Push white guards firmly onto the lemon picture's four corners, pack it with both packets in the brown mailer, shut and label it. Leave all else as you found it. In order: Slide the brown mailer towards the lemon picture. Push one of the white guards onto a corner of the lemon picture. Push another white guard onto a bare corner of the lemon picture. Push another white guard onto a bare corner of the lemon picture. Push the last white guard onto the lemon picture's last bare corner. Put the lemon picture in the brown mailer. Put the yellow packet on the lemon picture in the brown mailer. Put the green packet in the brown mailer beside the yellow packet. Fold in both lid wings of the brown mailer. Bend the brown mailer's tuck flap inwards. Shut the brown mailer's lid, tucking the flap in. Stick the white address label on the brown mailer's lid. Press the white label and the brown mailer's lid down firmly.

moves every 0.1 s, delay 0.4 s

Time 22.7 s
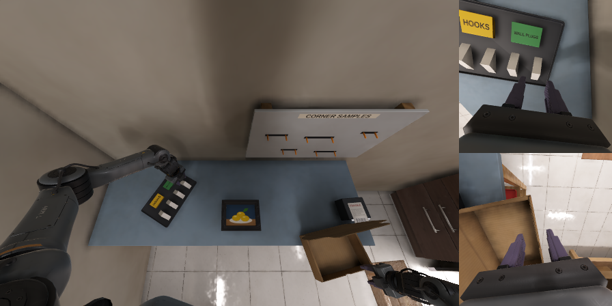C563 R650724212500600500521500402045e633588177 L431726320500600500548500588040e389611279 E515563

R499502501
R498511500
R495522500
R495526500
R498523500
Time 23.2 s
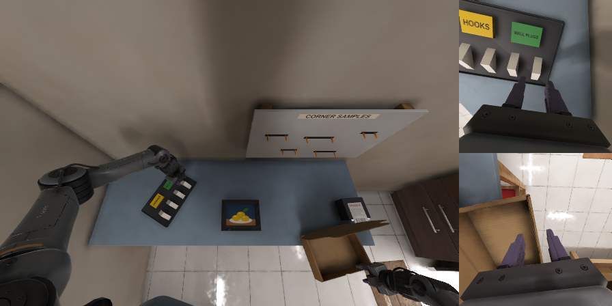C563 R650728212500600500522500402045e632593179 L431727320500600500548500588040e389611279 E515563

R500513500
hold
hold
R501499500500500500460
R500500500500500500460
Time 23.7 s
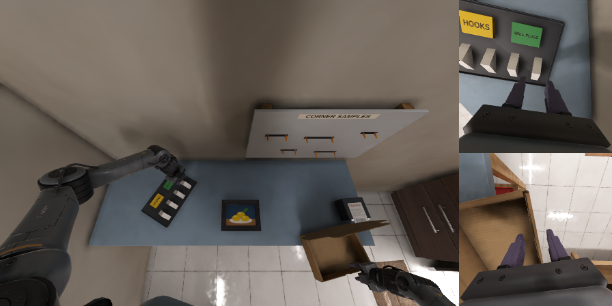C563 R649738212500600500521500402045e629602183 L431727320500600500548500588040e389611279 E515563

R500500500500500500460
hold
hold
R500500500500500500466
hold
hold
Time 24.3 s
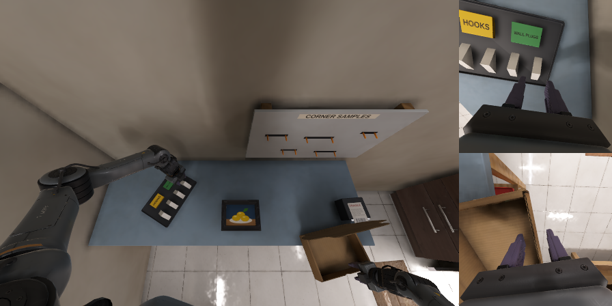C563 R649739212500600500521500402041e629602184 L431727320500600500548500588040e389611279 E515563

hold
hold
hold
hold
R493500500500502500500
